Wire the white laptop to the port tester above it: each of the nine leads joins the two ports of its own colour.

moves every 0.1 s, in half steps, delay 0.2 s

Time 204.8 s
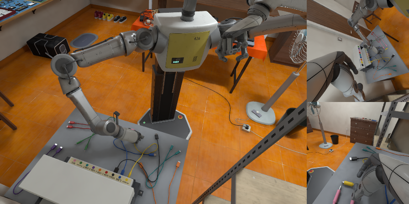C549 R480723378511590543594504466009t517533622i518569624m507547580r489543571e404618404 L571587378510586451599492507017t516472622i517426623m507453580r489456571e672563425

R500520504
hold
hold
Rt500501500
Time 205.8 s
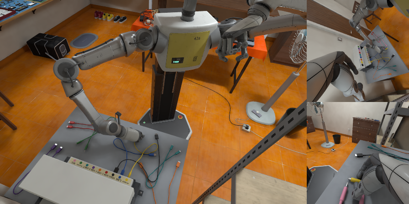C549 R481728381511590542595504468003t517536622i519565623m507547580r489543571e405623404 L571587378510586451599492507014t516471622i518428623m507453580r489456571e672563425

Rt500499500i500496501 Lt500499500i500501500m499500500r500500499
R498496504t500502499i500498499 Lt500494499i501506499m500500498r500500498
R498488504t501509497i501493496m500500497r500500497 Lt499503502i499497502m500500501r500500501
R499476502t501515494i502489493 Lt499503501m500500501
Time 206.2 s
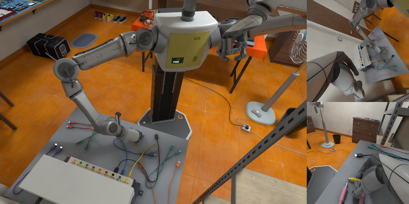C549 R481728381511590542595504468000t518539622i519562623m507547580r489543571e405623404 L571587378510586451599492507007t517466621i518433622m507453579r489456570e672563425

R502464501t501510496i502492496m500500496r500500497
R512452499t500505499i501496499m500500497r500500497 Lr500500501
R527438493500498500500t500505499m500500497r500500497
R555426481500494500500t500505498i500496498m500500497r500500497
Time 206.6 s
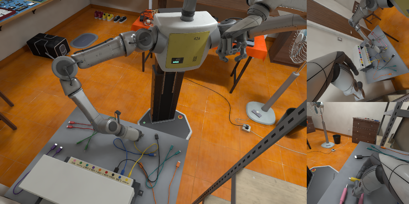C549 R481725381510590542595504468000t518540621i519561622m507547577r489543568e404620405 L570587378510586451599492507011t517469622i518430624m507453580r489456571e672563425

R580418470500492500500t500507498i500494497m500500497r500501497
R594414464500492500500t500508497i501492496m500500497r500501497
R590418467503494499500t501510496i502491495m500500497r500501497e541468440
R559446481t501511495i502490494m500500497e530478459 Le495530472
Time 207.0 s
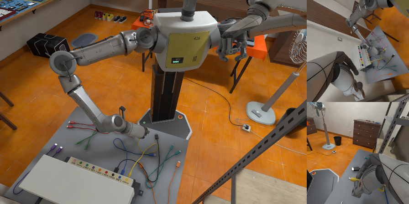C549 R491710377509590542596504471000t518540622i519561623m507547573r489544564e407613400 L570587378510586451599492507011t516469622i518430624m507453580r489456571e672563425

R524478496500498500500t500506497i501494497m500501497r500501498e513494482 Le491556448
Rt500505498i501495498 Le486572434
Rt500505499i501496499m500501499r500502499 Le477574430
Rt500505498 L499500502e468580426
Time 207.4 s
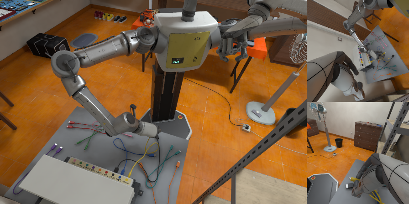C549 R503699372508590543596504474000t518540621i519561622m507547569r489545561e412609392 L571587378510586451599493507011t516469622i518430624m507453580r489456572e672568420

Rt500506498i500495498 Le460578429
R501498503 Le451580429
Le441578431
R501496503 Le435576435
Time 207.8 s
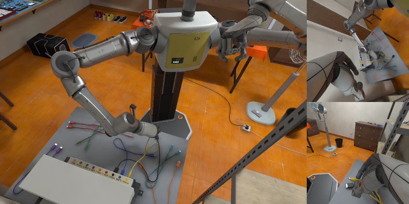C549 R503700372508590543597504474000t518540622i519561623m507548568r489547560e412609392 L570587378510586451600493507011t516469622i518430624m507453580r489456572e666584406

R526476492500498500500 L476512524499500493500e450524460
R558446478500496500500t500506498i501494497 L444530551500502487500e464462483
R567438478500494500500t500506498 L428556553497506477500e454450481
R553452485t500506498 L429582531498510471500
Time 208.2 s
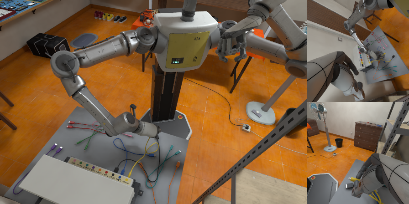C549 R505698372508590543597504474000t518540622i519561623m507548568r489547560e413608391 L569588379510586451599492507011t516469622i518430624m507453580r489456572e655596394

R528474491t500506498 L442608487497516463500
R511490496t500506498 L459624446495520458500e452530471
L471634429493522453500e460528477
L474638437489526451500e450534475
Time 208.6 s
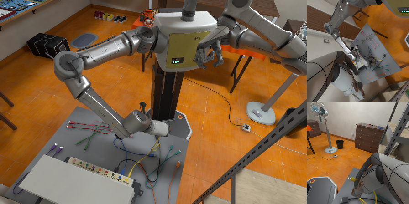C549 R515688368506590544597504477000t518540622i519561623m507548568r489547560e419605384 L555604384525582448596472501011t516469622i518430624m507453580r489456572e643590388

L475640440486532449500
L479642435484536449500
L470642455482540448500
L451642491479546449500
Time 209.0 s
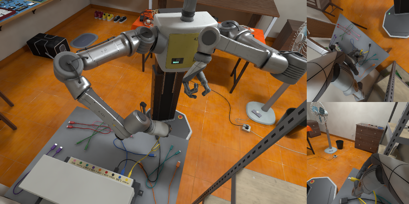C549 R515688368506590544597504477000t518540622i519561623m507548568r489547560e419605384 L550632369541566437579440488011t516469622i518430624m507453580r489456572e632597383

L444634507475552449500
L451626502472556450500
L446616517471560454500
L434606549468562459500
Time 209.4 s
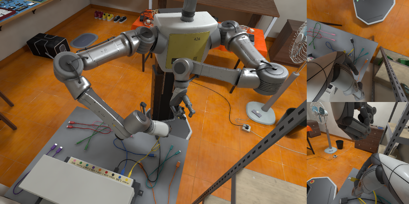C549 R515688368506590544597504477000t518540622i519561623m507548568r489547560e419605384 L541659363539540417546414480011t516469622i518430624m507453580r489456572e613607378

L427586572469560466500e385550511
L431566578472554474500e410574518
L447546568480542482500e447582520
Rt500506498 L465530552485530489500e472572518
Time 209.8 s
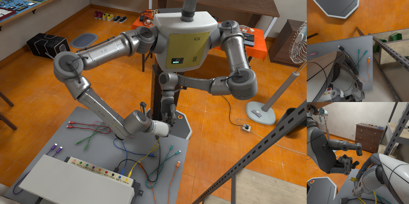C549 R515688368507590544597504477000t518540622i519561623m507548568r489547560e419605384 L526680370509512401511401489011t516469622i518430624m507453580r489456572e591616379

Rt500506498 L481514531492518494500e488544512
Rt500506498 L493506515e496516505
Rt500506498
Rt500506498
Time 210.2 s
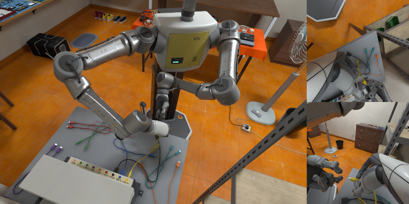C549 R515688368507590544597504477000t518540622i519561623m507548568r489547560e419605384 L517687381486500401500400500011t516469622i518430624m507453580r489456572e582630382

Rt500506498
Rt500506498
Rt500506498
Rt500506498 L504498500
Rt499506498
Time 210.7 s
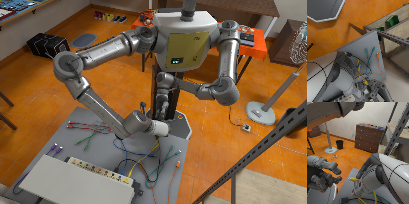C549 R515688368507590544597504477000t518540622i519561623m507548568r489547560e419605384 L516687381486500401500400500011t516469622i518430624m507453580r489456572e582630383

Rt499506498 L502498501
Rt499506498
Rt499506498
Rt499506498 L502500496497502501500e510504498
Rt499506498i501493497 L500506471490510502500e530514496
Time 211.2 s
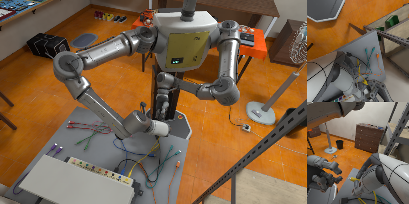C549 R515688368507590544597504477000t518540622i519561623m507548568r489547560e419605384 L516687381486501401500400500011t516469622i518430624m507453580r489456572e582630382

Rt499506498 L500510452488514501500e547526497
Rt499506498 L499506453491510500500e545524498
Rt499506498i501494497 L499502469e527514499
Rt499506498 L496498480e513506500
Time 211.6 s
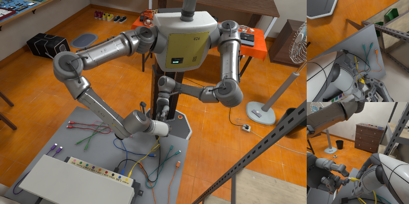C549 R515688368507590544597504477000t518540622i519561623m507548568r489547560e419605384 L516688374480495402501400505011t516469622i518430624m507453580r489456572e587633382

Rt499506498 L496498489e507500499
Rt499506498 Le505496498
Rt499506498
Rt499506498
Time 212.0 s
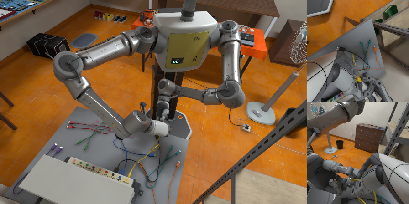C549 R515688368507590544597504477000t518540622i519561623m507548568r489547560e419605384 L515688370479494402501400506011t516469622i518430624m507453580r489456572e591635382

Rt499506498
Rt499506498 Lt500498500i500503500
Rt499506498 L499498506t501495500i501505500
Rt499506498 Li501506500
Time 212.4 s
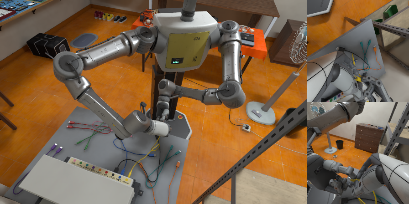C549 R515688368507590544597504477000t518540622i519560623m507548568r489547560e419605384 L515688370479494402501400506011t516469622i518430624m507453580r489456572e591634382

Rt499506498 L499498506t501495500i501506500
Rt499506498 Lt501495500i501506500
Rt499506498 Lt501495500i501506500
Rt499506498 Lt500499500i500502499
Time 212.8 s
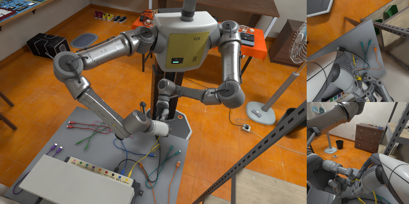C549 R515688368507590544597504477000t518540622i519560623m507548568r489547560e419605384 L515688370479494402501400506002t517463622i519437624m507453580r489456572e590635382

Rt499506498 Lt501494498i501506496m500500499r500500498
Rt499507498 Lt501489495i502511493m500500496r500500497
Rt499507498 Lt501486494i502513492r500500497
Rt499507498i501494498 Lt501487495i502513493m500500497r500500497
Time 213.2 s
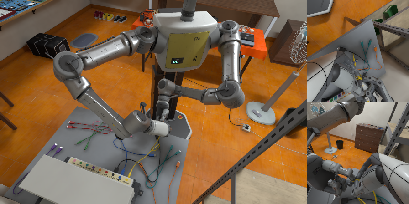C549 R515688368507590544597504477000t518541622i519560623m507548568r489547560e419605384 L515688370479494402501400506000t518462622i520439624m507453579r489456570e590635382

Rt500504498i501496498 Lt501487496m500500497r500500497
Rt500501499i500499499 Lt501487496m500500497r500500497
Rt500499500i500501500 Lt501488496m500500497r500500497
Rt500499500 Lt501488495m500500497r500499497
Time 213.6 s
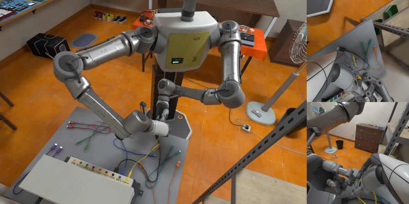C549 R515688368507590544597504477000t518541622i519561623m507548568r489547560e419605384 L515688370479494402501400506000t518460622i520439623m507453574r489456566e590635382

Rt500499500i500501500 Lt501488495m500500497r500499497
Rt500499500i500501500 Lt501488495m500500497r500499497
Rt499496500i499504500 Lt501488495m500499497r500499498
Rt499492500i499509500m500499505r500498504 Lt501488496
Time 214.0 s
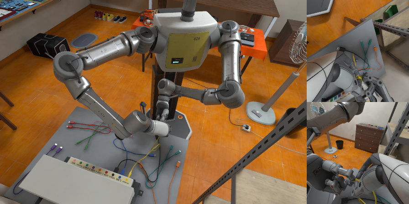C549 R515688368507590544597504477000t518539622i519562623m507548568r489547560e419605384 L515688370479494402501400506000t518460622i520439623m507453570r489455562e590635382

Rt499494500i499507501m500498508r500497507 Lt501488496m500499499r500498499
Ri500503501m500498508r500497507 Lt501488496
Rm500500506r500499506 Lt501488495
Rm500501504r500500504 Lt501488495
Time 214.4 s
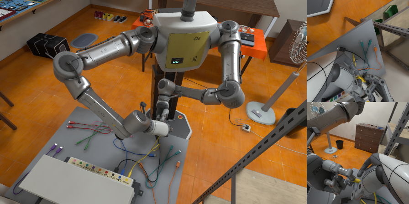C549 R515688368507590544597504477010t517532622i518570624m507547574r489544566e419605384 L515688370479494402501400506000t518460622i520439623m507452568r489454560e590635382

R502500501 L503498503502500501500t501488496
R499504497500508500500m500500502 L503498503507500499500t501488496
R499506497500512500500r500500501 L502498501512500499500
R498504499498510499500
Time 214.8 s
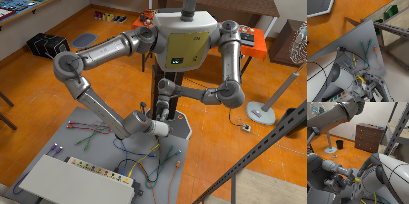C549 R515689367507590544597504477010t517532623i518570624m507547579r489544571e419605384 L515688370479495402501400505000t518460622i520439623m507452568r489453560e590635382

L501498503503500499500
hold
hold
R505500504501500503500t501503500i500497500
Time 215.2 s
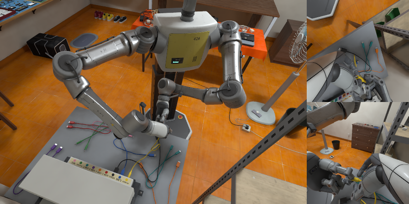C549 R515690367510590543596503471010t517532623i518570624m507547580r489544571e418605385 L515688370479500402500400500000t518460622i520439623m507452568r489453560e592634382

R505500504503498503500t501506500i500495500
R505500504i500495500
Rt501506500i501494500
Rt501506500i501494500
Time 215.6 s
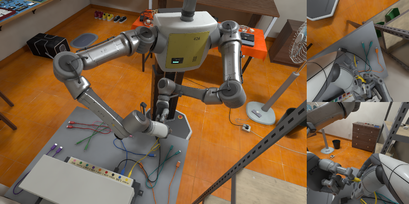C549 R515690367508590544596505472004t517536623i518566624m507547580r489544571e419605384 L515688370479500402500400500000t518460622i520439623m507452568r489453560e592634382

Rt500501500i500494500
Rt500504498i500496498
Rt501510496i502491495m500500497r500500497
Rt502516493i503487491
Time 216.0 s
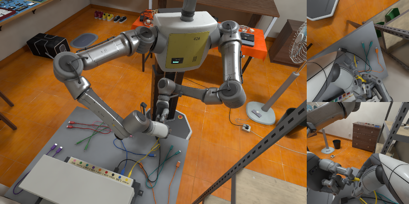C549 R515690367508590544596505472000t518538623i519562625m507547580r489544571e419605384 L515688370479500402500400500000t518460622i520439623m507452568r489453560e592634382

Rt502517493i503486491m500500496r500500497
Rt501516494i502485492m500500497r500500497
Rt501516494m500500497r500500497
Rt502516494m500500497r500500497
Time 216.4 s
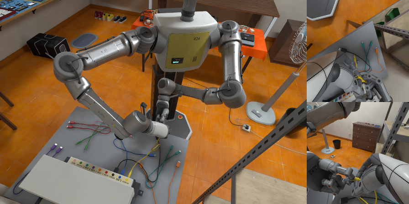C549 R515690367508590544596505472000t518540622i520561623m507547576r489544568e419605384 L515688370479500402500400500000t518460622i520439623m507452568r489453560e592634382

R504496502t501516494m500500497r500501497
Rt501516494m500500497r500501497
R503496503t501516494m500500497r500501497
Rt501516494m500500497 L501498503
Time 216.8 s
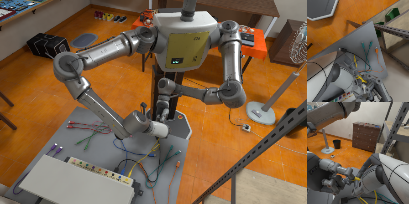C549 R515690367508590544596505472000t518540622i519561624m507547572r489544564e419605384 L515688370479500402500400500000t518460622i520439623m507452568r489453560e592634382

Rt501516494m500501497r500501498
Rt501516494 Lt501494498i501507497
Rt501516494m500501499r500501499 Lt500500501i500501500
Rt501516494 Lt500501500i500499500
